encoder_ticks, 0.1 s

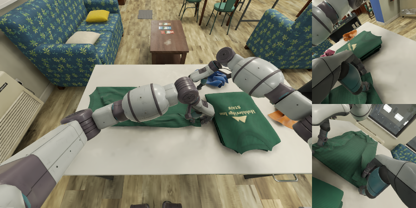R joints 73 46 -54 81 100 -74 -71, 726 -238 823, 0 5 -100, -4 100 5, 30, tips 21 33 153, 30 83 155, 6 83 155. L joints 70 15 -71 107 55 -70 -9, 500 -227 825, -1 3 -100, -4 100 3, 30, tips 21 -33 153, 30 -83 155, 6 -83 154. Torso joints 472. Base. Head 0 55. Camera 192 0 1422, 57 0 -82, 0 -100 0
2879,2569,1429,2972,3184,1205,1243,30,21,33,153,30,83,155,6,83,155,2844,2217,1242,3264,2679,1246,1947,30,21,-33,153,30,-83,155,6,-83,154,472,0,0,2048,2048,2674

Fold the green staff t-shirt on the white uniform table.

2878,2567,1428,2969,3183,1205,1241,31,21,33,153,30,83,155,6,83,155,2840,2217,1240,3261,2676,1251,1944,30,21,-33,153,30,-83,155,6,-83,154,472,0,0,2048,2048,2673
